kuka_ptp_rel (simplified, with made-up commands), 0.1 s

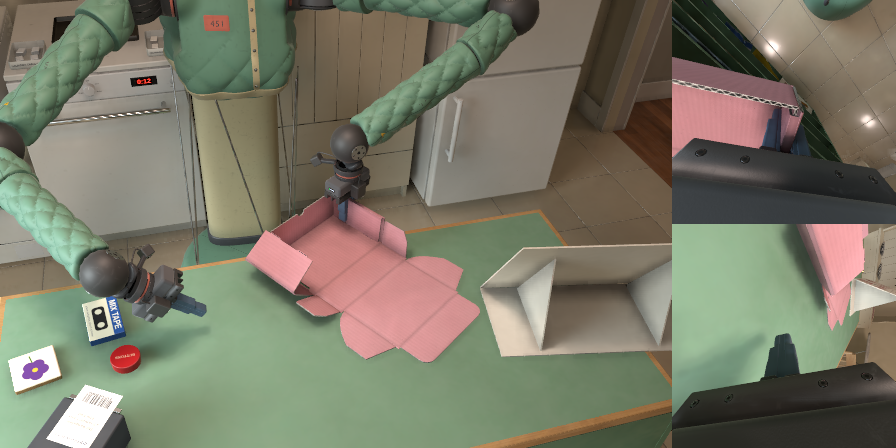R joints 64 40 -68 79 115 -65 23, 905 -152 60, -2 77 -64, -1 64 77, 0. L joints 103 50 -124 123 83 -65 109, 623 213 27, 0 -1 -100, -60 80 0, 9. Torso joints 721. Base. Camera 1851 -88 1092, -74 17 -66, 20 98 3

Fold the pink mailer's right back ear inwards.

L: PTP_REL {A1 -0.15, A2 -0.38, A3 0.28, A4 -0.95, A5 0.29, A6 0.07, A7 -3.23}
L: GRIP(0.0)
